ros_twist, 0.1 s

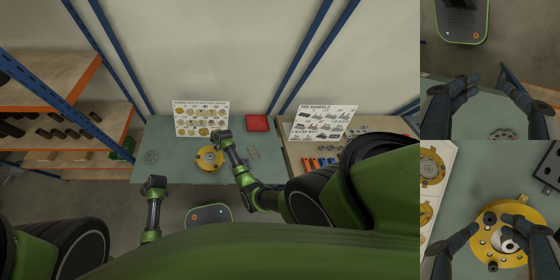R 548 -139 935, 0 0 -100, -93 -36 0, 35, tips 0 -27 146, 12 25 147, -12 25 147. L 295 277 929, -1 0 -100, 1 100 0, 35, tips 0 27 146, 12 -25 147, -12 -25 147. Base. Head -11 60. Camera 98 -12 1828, 49 -9 -87, -19 -98 0

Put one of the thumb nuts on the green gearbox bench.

right_twist: {linear: {x: 0.001, y: -0.008, z: 0.005}, angular: {x: 0.00, y: 0.00, z: 0.00}}
right_gripper: {position: 0.035}
right_thumb: {thumb_x: 0.000, thumb_y: 0.000, thumb_z: 0.000}
right_index: {index_x: 0.000, index_y: 0.000, index_z: 0.000}
right_middle: {middle_x: 0.000, middle_y: 0.000, middle_z: 0.000}
left_twist: {linear: {x: 0.000, y: 0.000, z: 0.000}, angular: {x: 0.00, y: 0.00, z: 0.00}}
left_gripper: {position: 0.034}
left_thumb: {thumb_x: 0.000, thumb_y: 0.000, thumb_z: 0.000}
left_index: {index_x: 0.000, index_y: 0.000, index_z: 0.000}
left_middle: {middle_x: 0.000, middle_y: 0.000, middle_z: 0.000}
cmd_vel: {linear: {x: 0.000, y: 0.000}, angular: {z: 0.00}}
head: {pan: 0.00, tilt: 0.00}
